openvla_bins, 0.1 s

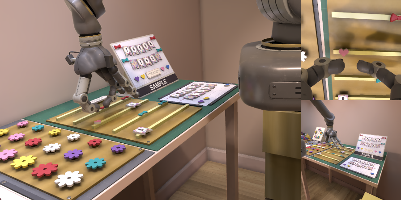R -137 23 885, 10 95 31, 59 -31 75, 20, tips 0 -23 158, 30 125 157, 0 21 161, -30 119 162. Camera 321, -9 -95 -30

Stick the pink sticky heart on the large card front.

126 132 128 128 128 128 34 128 128 128 128 128 128 128 128 128 128 128 128
